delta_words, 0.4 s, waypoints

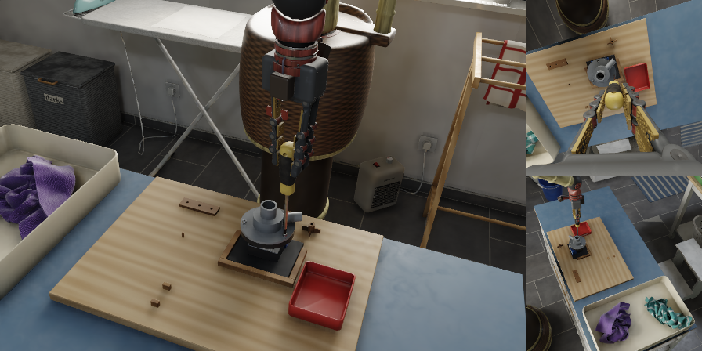R 64 475 710, 2 100 -2, 84 -2 -54, 31. Camera 759, 2 59 81, 100 -4 0

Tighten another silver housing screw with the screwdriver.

R down 4 away 6 tipaway 1 cw 56 close 31
